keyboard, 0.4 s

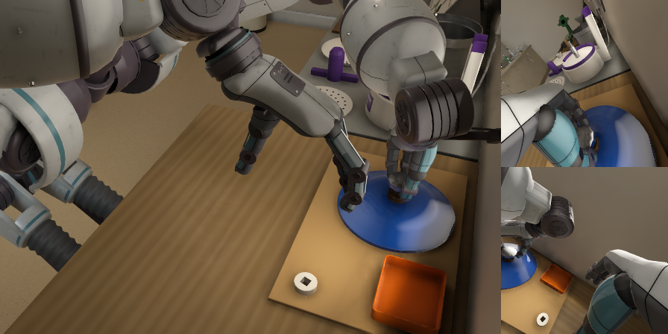R 55 408 475, 0 100 0, 93 0 -38, 119, tips 21 -14 152, 30 130 154, 6 130 155. L 277 592 677, 0 100 -1, -7 -1 -100, 39, tips 22 -27 153, 30 -86 155, 6 -87 155. Base. Camera 676, 0 64 77, 100 1 0

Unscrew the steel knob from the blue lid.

L> thumb -1 27 7 index 0 -19 5 middle -1 -12 3
